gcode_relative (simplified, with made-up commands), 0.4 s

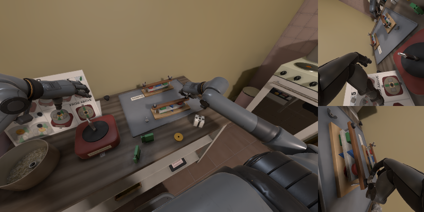R 528 -407 87, 41 -30 -86, 81 55 19, 3, tips 17 31 107, 25 58 109, 6 44 68, -13 42 60. L 600 158 196, 51 10 -86, -31 95 -8, 96, tips 17 13 122, 29 -106 123, 6 -107 125, -18 -107 121. Base. Camera 125 -34 509, 65 -29 -70, -41 -91 0

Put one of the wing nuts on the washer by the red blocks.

T1 G91 G1 X0.4 Y-0.1 Z-0.5 A0.0 B0.0 C0.0 S10.4
T1 M100 (thumb) -0.9 -8.3 1.1
T1 M100 (index) 0.2 8.8 1.4
T1 M100 (middle) 0.0 -0.3 1.2
T1 M100 (ring) 0.2 0.4 0.1
